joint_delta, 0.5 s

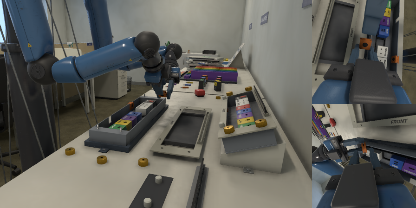R joints -15 3 108 43 -95 25, 436 36 939, 0 71 -71, 0 -71 -71, 34. L joints 5 1 103 46 -103 -83, 437 88 897, 0 -71 -71, -100 0 0, 29. Torso joints 713. Base. Camera 664 -804 1118, -27 92 -27, 96 28 2

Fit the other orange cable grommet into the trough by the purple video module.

R480501471493533495500 L500500500500500500495 B500500500
